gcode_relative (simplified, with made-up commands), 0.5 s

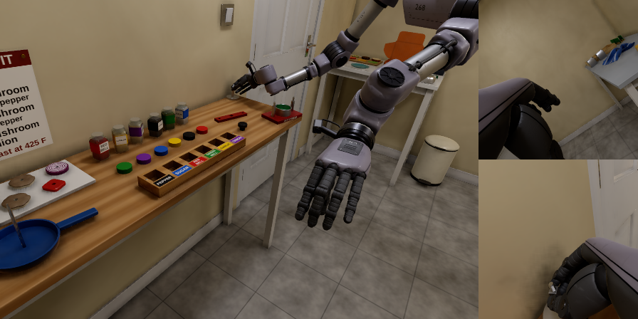R 443 -660 916, 63 -44 -64, -57 -82 0, 7, tips 14 36 123, 21 57 125, 5 58 126, -11 52 122, -29 53 109. L 807 375 1060, 40 28 -88, -76 -44 -48, 96, tips 15 12 123, 26 -105 124, 5 -106 125, -16 -106 122, -40 -102 103. Base. Camera 1117 652 1383, -42 -75 -51, -89 45 8

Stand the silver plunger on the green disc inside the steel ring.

T1 G91 G1 X-3.0 Y8.5 Z32.9 A0.0 B0.0 C2.0 S0.0
T1 M100 (thumb) -0.5 -0.1 1.1
T1 M100 (index) 0.0 -1.5 0.0
